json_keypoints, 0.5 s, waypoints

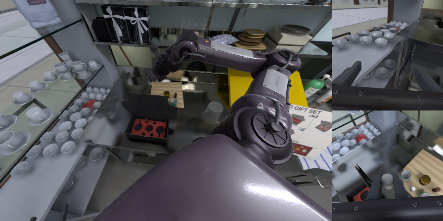R 543 -325 1213, 70 7 -71, 10 -100 0, 22. L 407 372 909, 90 -33 -29, -35 -94 -4, 110. Base. Head -42 52. Camera 109 -50 1577, 46 -41 -79, -67 -74 0
{"right": {"points": [458.9, -333.2, 1298.0, 540.9, -304.0, 1212.8, 545.0, -345.9, 1212.8]}, "left": {"points": [298.8, 411.4, 944.0, 384.0, 311.5, 906.8, 429.7, 433.1, 911.9]}, "base": [0.0, 0.0, 0.000], "head": [-0.733, 0.908]}

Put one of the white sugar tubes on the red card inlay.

{"right": {"points": [441.5, -219.2, 1258.2, 525.9, -202.8, 1172.9, 525.7, -237.0, 1172.9]}, "left": {"points": [298.7, 412.0, 943.7, 383.8, 312.0, 906.6, 429.6, 433.6, 911.7]}, "base": [0.1, -0.2, 0.000], "head": [-0.731, 0.908]}
